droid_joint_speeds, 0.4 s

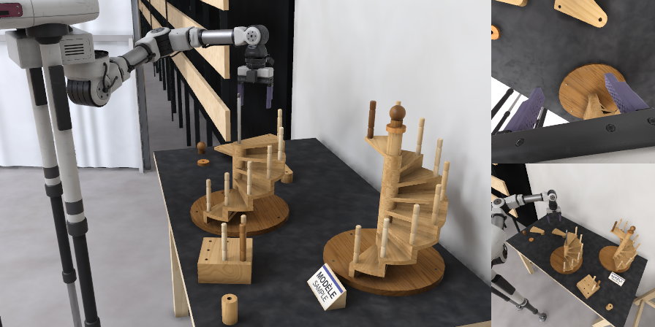R joints -34 105 84 91 72 95 -96, 750 -135 294, -5 -4 -100, 60 -80 0, 88. Torso joints 683. Base. Camera -178 -1591 746, 49 80 -36, 85 -52 0

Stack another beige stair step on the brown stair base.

[-0.43, -0.20, 0.20, 0.05, 0.13, -0.25, -0.31, 0.20, 0.000, 0.000, 0.000, 0.000]
